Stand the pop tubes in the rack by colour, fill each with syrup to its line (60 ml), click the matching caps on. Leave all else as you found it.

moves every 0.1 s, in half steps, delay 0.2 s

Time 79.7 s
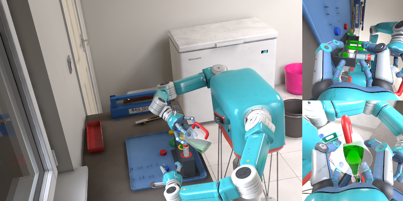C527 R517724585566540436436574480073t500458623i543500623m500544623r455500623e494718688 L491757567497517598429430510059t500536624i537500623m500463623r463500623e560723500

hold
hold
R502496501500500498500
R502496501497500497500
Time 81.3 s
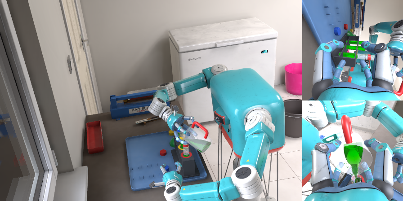C527 R517724585567538436437575479073t500458623i543500623m500544623r455500623e494720689 L491757567497517598429430510059t500536624i537500623m500463623r463500623e560723500

hold
hold
hold
hold
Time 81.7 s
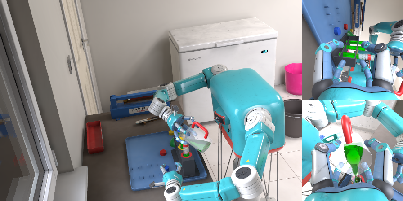C527 R517724585567538436437575479073t500458623i543500623m500544623r455500623e494720689 L491757567497517598429430510059t500536624i537500623m500463623r463500623e560723500

hold
hold
R500496502
R499496502498500499500
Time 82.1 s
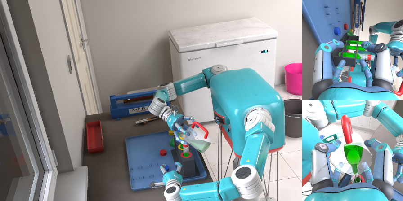C527 R517724585567538436437575479073t500458623i543500623m500544623r455500623e494720689 L491757567497517598429430510059t500536624i537500623m500463623r463500623e560723500

R499496502497500497500
R500496502497500497500
hold
hold
